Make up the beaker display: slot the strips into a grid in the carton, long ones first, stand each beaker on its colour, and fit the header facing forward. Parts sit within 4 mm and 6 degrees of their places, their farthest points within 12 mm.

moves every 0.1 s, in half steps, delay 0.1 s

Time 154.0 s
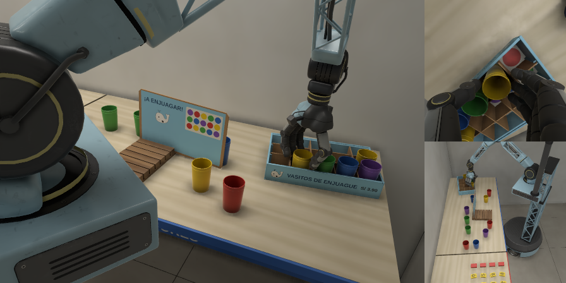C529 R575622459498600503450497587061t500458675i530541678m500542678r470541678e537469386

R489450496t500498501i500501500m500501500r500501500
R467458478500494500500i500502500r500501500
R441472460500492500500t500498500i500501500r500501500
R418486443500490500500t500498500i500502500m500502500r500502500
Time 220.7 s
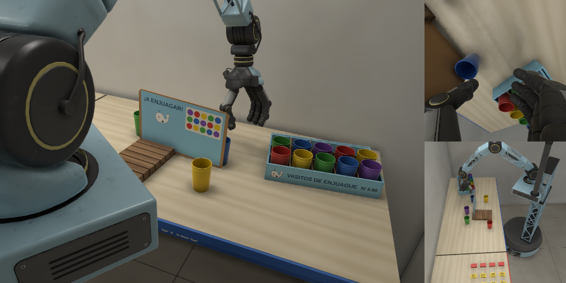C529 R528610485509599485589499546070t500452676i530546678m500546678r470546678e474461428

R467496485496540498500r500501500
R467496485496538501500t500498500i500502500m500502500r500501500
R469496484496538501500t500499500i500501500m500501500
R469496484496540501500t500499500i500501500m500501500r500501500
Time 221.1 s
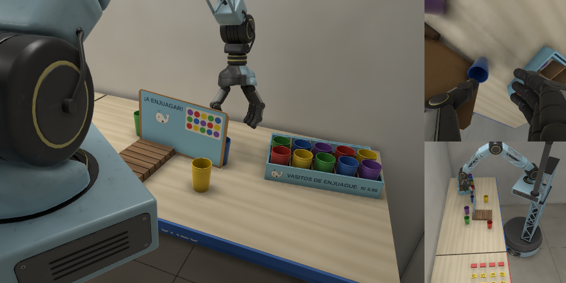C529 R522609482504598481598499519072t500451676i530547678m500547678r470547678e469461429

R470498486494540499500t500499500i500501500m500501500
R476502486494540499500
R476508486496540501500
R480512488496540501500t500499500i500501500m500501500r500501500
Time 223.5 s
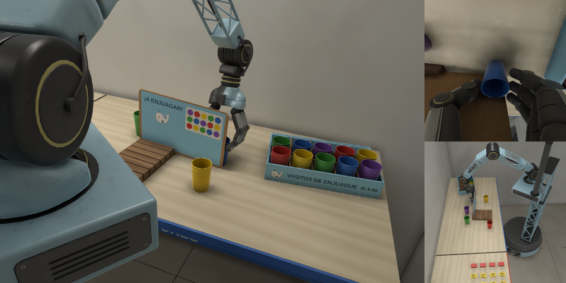C529 R512625477490597476593500463053t500461676i530537678m500537678r470538678e469472436

Rt500501500i500500501m500499500r500500501
Rt500503499i500500499m500498499r500501500
Rt500506499i500499500m500496499r500499500
Rt500508498i500497499m500495499r500497499
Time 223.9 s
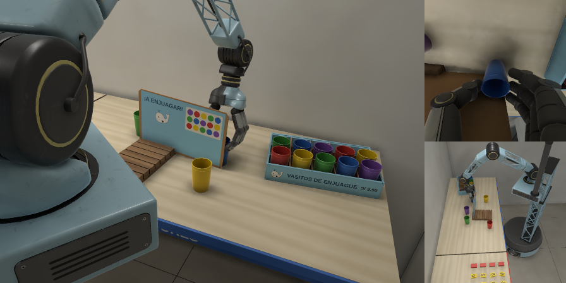C529 R512625477490597476593500463051t500463676i530535678m500537678r470536678e469472436

hold
Rt500507498i500497499m500492498r500496499
Rt500506499m500491499
Ri500498500r500498500
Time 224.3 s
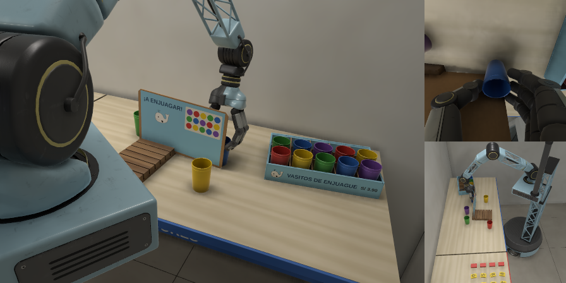C529 R512625477490597476593500463050t500465675i530532677m500538678r470533677e469472436

hold
hold
R500484500
R500466500500496500500
R504446499500482500500
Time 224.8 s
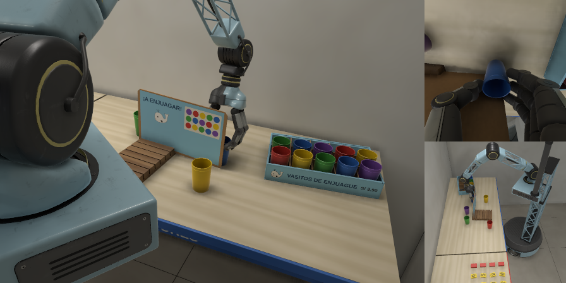C529 R512623478491597476593500463050t500465675i530531677m500538679r470531677e468470435

R507438499500470500500
R514436499500462500500
R522440498500460500500
R533448496499460498500
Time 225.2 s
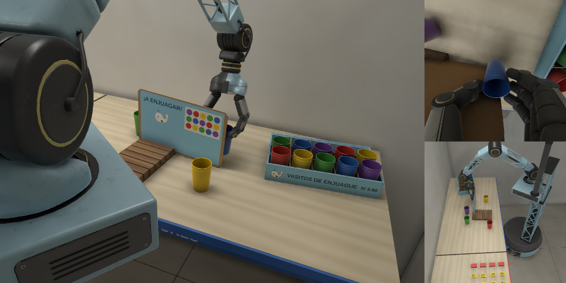C529 R514611477496597475599500484049t500465675i530531677m500538679r470531677e467462430

R540454496499460498500
R549460494498460501500
R556464493498460501500
R565470494500462500500
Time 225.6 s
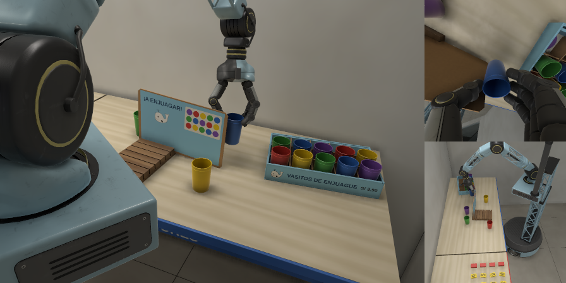C529 R521603477502597475600500508049t500465675i530531677m500538679r470531677e468458427

R566476498500462500500
R568478498500462500500
R571482499499460498500
R573486497499460498500t500507499i500499500m500490498r500499500
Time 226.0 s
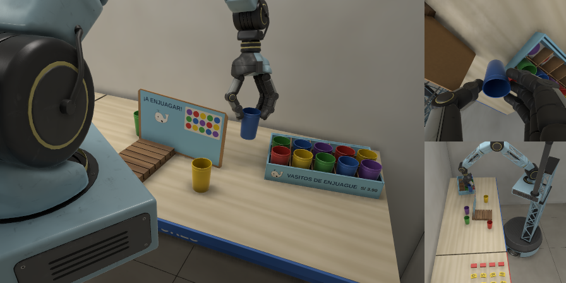C529 R536597476509597476593500538049t500465675i530531677m500538679r470531677e476456423

R570490500500460500500
R572492503500460500500
R574492502502460499500t500506499m500491498
R571494504502460499500t500505499m500492498
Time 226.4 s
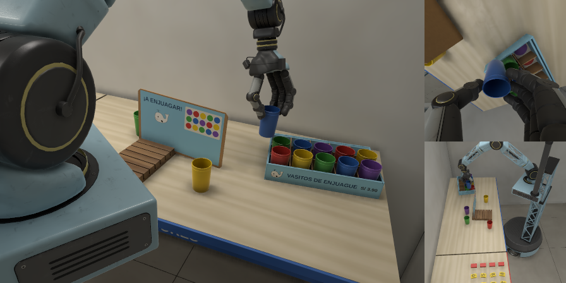C529 R551595476516597479578500562049t500465676i530530677m500538679r470530677e484456421

R573494505500462500500i500501500r500501500
R573496505500462500500t500504499
R575498506502462499500
R573498505502460499500m500490498
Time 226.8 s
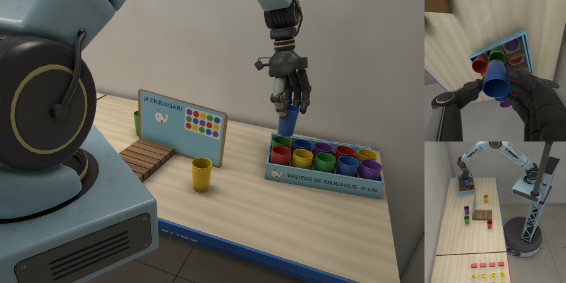C529 R566595478521597485559500581050t500465676i530530677m500538678r470531677e493458418

R573498505500460500500t500506499
R575498503500460500500i500499500r500499500
R573498505502460499500t500507499
R572496503502460499500
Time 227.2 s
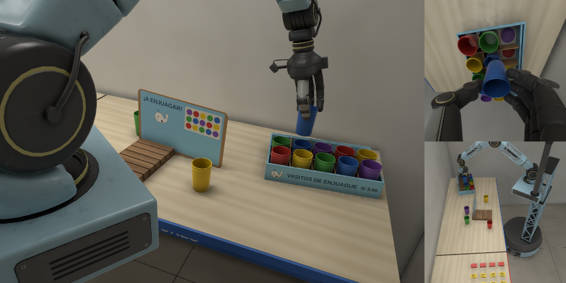C529 R581594479524597491534501594049t500465676i530530677m500538678r470531677e503461414

R574496502502460499500
R575498500500462500500t500506499m500492499
R577498502500462500500t500505499i500501500r500501500
R574498502500460500500t500504499
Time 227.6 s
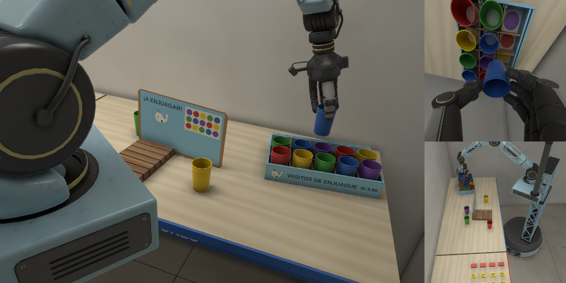C529 R596594479526597497507501600050t500465676i530530677m500538678r470530677e514465409

R574498502502460499500
R574498499503460500500t500503499
R575496500503460500500t500504499m500491498
R574498499500460500500t500505499
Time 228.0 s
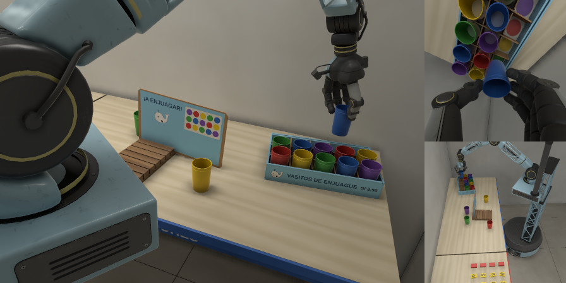C529 R610593480525597505479500598050t500464676i530531677m500538679r470531677e526470402

R570502500500462500500t500506499m500491498r500499500
R564508499500462500500t500507499i500499500
R560512500503462500500
R543518499502468499500
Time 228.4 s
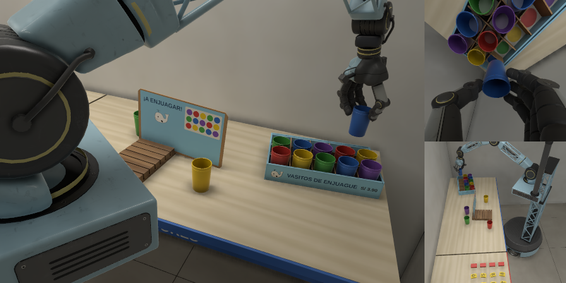C529 R624594480523597511454501589049t500465676i530530677m500537678r470531677e537479396

R526522500502478499500
R507516502502488499500t500505499i500501500m500492499r500501500
Rt500504499m500493499
hold
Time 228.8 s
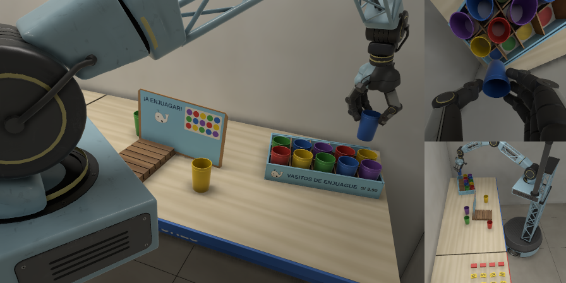C529 R629598481521597515442500581050t500465676i530530677m500538678r470531677e541483394

Rt500503499
Rt500504499m500491498
R503508497501500502500t500505499
R506522495503498503500t500506499r500499500
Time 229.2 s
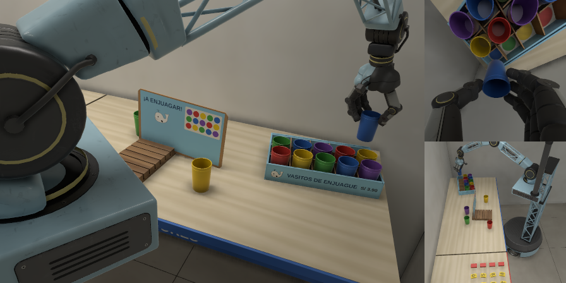C529 R629597480522596515442500582050t500464676i530531677m500538678r470531677e541483394

R508544494t500507499i500499500m500491499
R506562498501498502500
R500574500
R498576501t500505499m500492499
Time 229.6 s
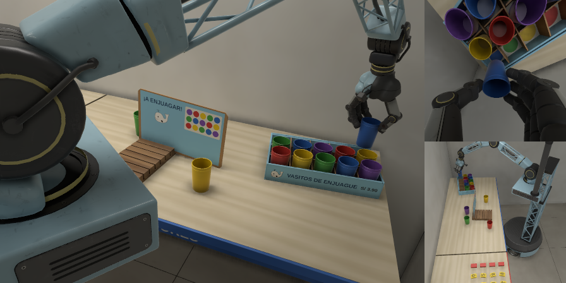C529 R630607480520597517441498581049t500465676i530530677m500538679r470531677e544490394

R500570500t500504499i500501500r500501500
R500558500t500503499
R500544500t500502499i500502500m500493498r500502500
R499532498
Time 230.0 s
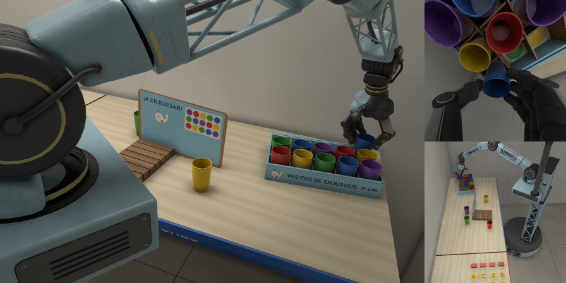C529 R630620480520597517441498581050t500464676i530531677m500538679r470531677e546498396

R499520498t500505499m500492498
R500508500t500508499i500498500m500491499r500498500
Rt500508498
hold
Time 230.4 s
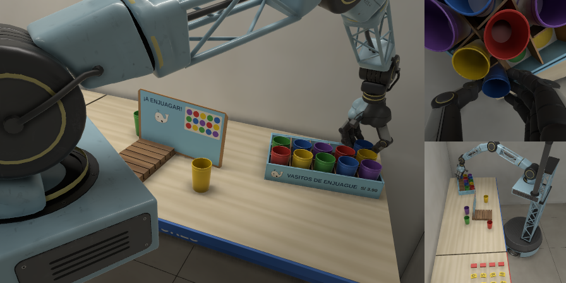C529 R630624480520597517441498581050t500464676i530531677m500537678r470532677e546499396

Rm500491498
Rt500504499m500493499
R500502500t500501500m500498500
Rt500499500i500501500m500499500r500501500
Rm500501500
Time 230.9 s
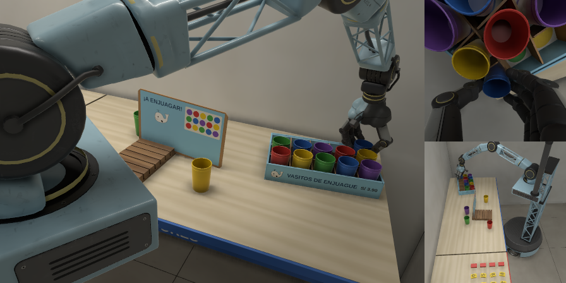C529 R630624480520597517441498581051t500465676i530530677m500539679r470530677e546499396

Rt500499500i500502500r500502500
Rt500499500i500502500m500501500r500502500
Rt500497500i500504500m500503500r500504500
Rt500492500i500508500m500506499r500508500
Rt500493500i500508500m500504499
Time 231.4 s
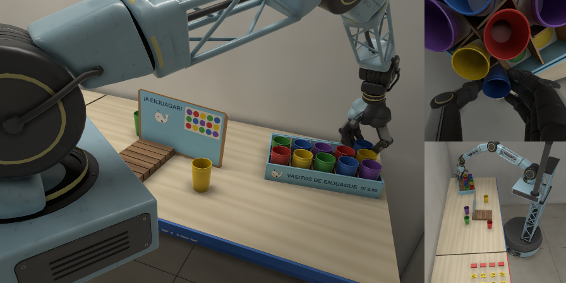C529 R630624480520597517441498581058t500461676i530535677m500542679r470535677e546500396

Rt500496500i500506501m500501500r500505501
R500496500m500499500
R498482501m500497500r500502500
R495466504
